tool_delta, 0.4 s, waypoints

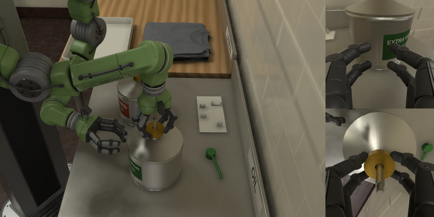R -21 741 706, 0 100 1, 91 0 42, 34, tips 18 -25 146, 18 25 145, -18 25 145, -18 -26 145. L -139 853 755, 91 17 -38, -38 0 -92, 30, tips 19 23 147, 18 -23 147, -18 -23 146, -18 23 146. Base. Camera 938, 0 68 73, 100 0 0

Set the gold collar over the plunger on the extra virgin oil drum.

R500500504500499576485t499516495i503475491m503475491r503526491 L500500500500500500499t500500500i500500500m500500500r500500500 B500500500
